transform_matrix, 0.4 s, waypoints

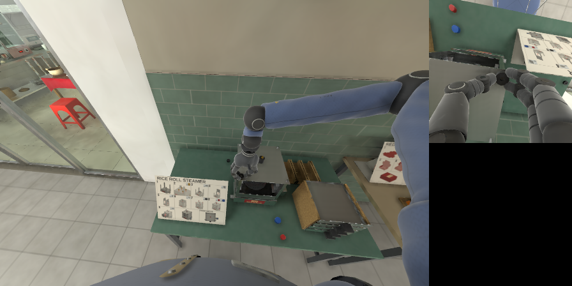R 560 -103 317, 0 1 -100, -9 100 1, 15, tips 0 -19 175, 15 19 177, -15 18 177. Base. Camera 138 2 978, 70 7 -71, 10 -100 0
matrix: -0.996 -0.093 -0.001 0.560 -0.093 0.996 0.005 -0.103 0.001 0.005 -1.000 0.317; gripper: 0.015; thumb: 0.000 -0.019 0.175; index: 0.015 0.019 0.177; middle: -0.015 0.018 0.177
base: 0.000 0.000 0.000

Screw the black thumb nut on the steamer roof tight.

matrix: -0.780 0.626 0.001 0.557 0.626 0.780 0.006 -0.103 0.003 0.005 -1.000 0.317; gripper: 0.000; thumb: 0.000 0.000 0.167; index: 0.015 0.006 0.173; middle: -0.015 0.004 0.172
